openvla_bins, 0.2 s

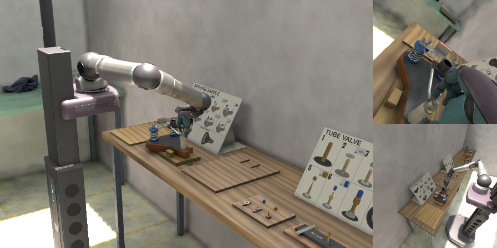R -14 37 2171, -9 88 47, -47 -45 76, 25, tips 15 19 125, 15 74 126, 6 44 74, -10 40 66, -21 39 60. Base. Camera 867, -1 -95 -32

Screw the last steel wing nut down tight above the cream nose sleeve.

134 126 129 108 128 117 68 128 128 128 128 128 128 128 128 128 128 128 128 128 128 128 128 128 128
